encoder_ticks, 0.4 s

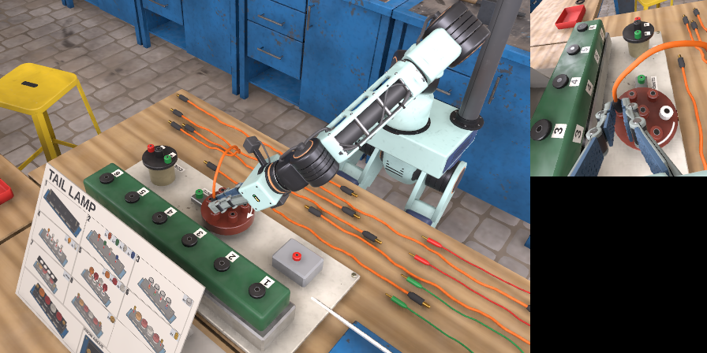R joints -38 45 -45 92 -21 46 94, 611 -123 112, 18 -69 -70, -97 -26 0, 14. Torso joints 303. Base. Camera 1143 438 905, -57 -47 -68, -65 76 2
1614,2555,1537,3099,1805,2570,3118,14,303,0,0,2048

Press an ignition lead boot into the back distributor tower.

1622,2579,1545,3101,1813,2551,3128,0,302,0,0,2048
